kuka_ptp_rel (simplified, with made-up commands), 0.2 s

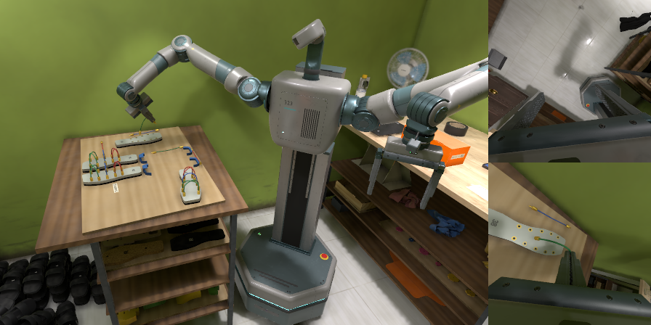R joints 37 114 -73 92 92 -94 92, 79 -810 153, -64 -6 -77, -72 39 57, 2. L joints -21 128 28 117 122 -76 39, 472 380 319, 0 0 -100, 0 -100 0, 128. Torso joints 683. Base. Camera 1315 276 833, -79 -34 -51, -42 91 4

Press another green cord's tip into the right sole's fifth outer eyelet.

R: PTP_REL {A1 0.20, A2 -0.10, A3 -1.14, A4 0.49, A5 -0.34, A6 1.79, A7 1.04}
R: GRIP(0.0)
